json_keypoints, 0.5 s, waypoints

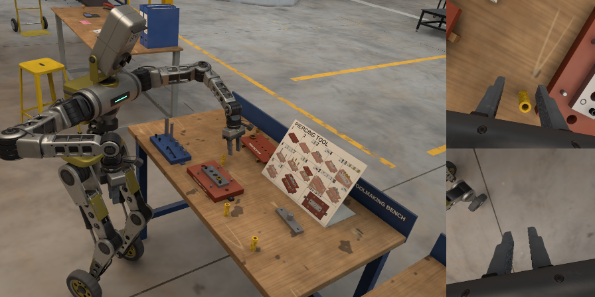R 375 -360 191, 0 0 -100, 87 -49 0, 22. L 521 307 96, 17 -5 -98, -27 -96 0, 46. Base. Camera 1085 -1142 1032, -34 79 -51, 89 45 10
{"right": {"points": [375.2, -360.3, 310.6, 356.6, -349.4, 190.6, 393.3, -370.4, 190.5]}, "left": {"points": [500.4, 312.2, 214.2, 512.0, 275.0, 96.1, 529.8, 338.1, 96.1]}, "base": [0.0, 0.0, 0.000]}

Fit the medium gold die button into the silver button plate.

{"right": {"points": [375.2, -360.1, 310.5, 356.6, -349.4, 190.6, 393.3, -370.3, 190.5]}, "left": {"points": [463.9, 485.9, 206.6, 509.2, 460.5, 93.5, 497.9, 525.6, 93.7]}}
